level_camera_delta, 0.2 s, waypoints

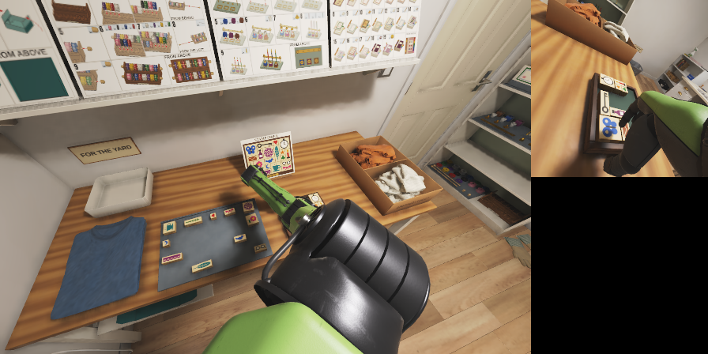R 58 749 494, 4 100 0, 99 -4 -15, 36, tips 15 12 125, 15 82 126, 7 44 74, -10 40 66. Base. Head -52 49. Camera 828, 0 75 66, 100 0 0

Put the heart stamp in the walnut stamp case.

R500500500500500500500t500500500i500500500m500500500r500500499 B508500560 E501500
